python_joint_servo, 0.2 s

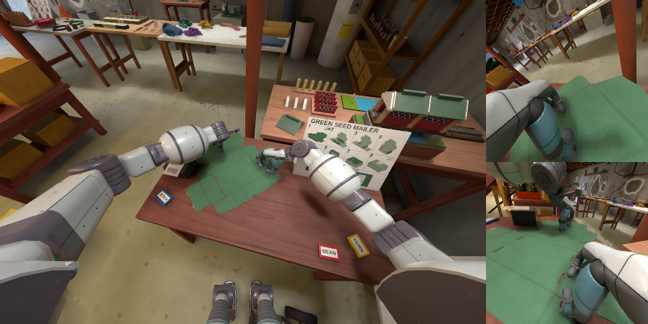R joints 33 34 -36 90 72 -58 -13, 611 -111 2, -27 32 -91, 76 65 0, 12, tips 24 36 132, 26 81 135, 8 55 93. L joints 63 29 -77 79 21 -76 91, 780 155 2, 1 1 -100, -85 -53 -1, 24, tips 24 -28 133, 25 -89 134, 8 -55 93. Torso joints 554. Base. Head 0 54. Camera 120 0 744, 59 0 -81, 0 -100 0
right.servo_j([0.569, 0.600, -0.625, 1.568, 1.260, -1.019, -0.222])
right.gripper.move(0.012)
right.move_thumb(0.024, 0.036, 0.132)
right.move_index(0.026, 0.081, 0.135)
right.move_middle(0.008, 0.055, 0.093)
left.servo_j([1.103, 0.513, -1.344, 1.384, 0.368, -1.320, 1.582])
left.gripper.move(0.024)
left.move_thumb(0.024, -0.028, 0.133)
left.move_index(0.025, -0.089, 0.134)
left.move_middle(0.008, -0.055, 0.093)
torso.move(0.554)
base.move(0.000, 0.000, 0.000)
head.move(0.000, 0.942)

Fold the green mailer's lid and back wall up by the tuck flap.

right.servo_j([0.561, 0.601, -0.624, 1.575, 1.251, -1.009, -0.213])
right.move_thumb(0.024, 0.035, 0.133)
right.move_middle(0.009, 0.055, 0.093)
left.servo_j([1.107, 0.509, -1.344, 1.380, 0.375, -1.317, 1.571])
left.move_index(0.025, -0.089, 0.136)
left.move_middle(0.008, -0.054, 0.094)
torso.move(0.553)
